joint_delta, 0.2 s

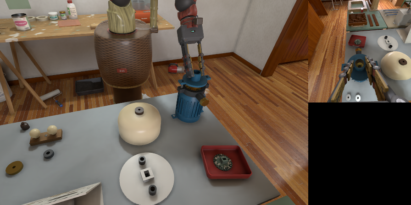R joints -42 -1 44 103 -102 18 -55, 535 343 229, 62 16 -77, 24 -97 0, 39. Torso joints 261. Base. Camera 1147 142 583, -76 5 -64, 4 100 3

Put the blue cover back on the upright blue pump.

R500499513492489501510491 B500500500
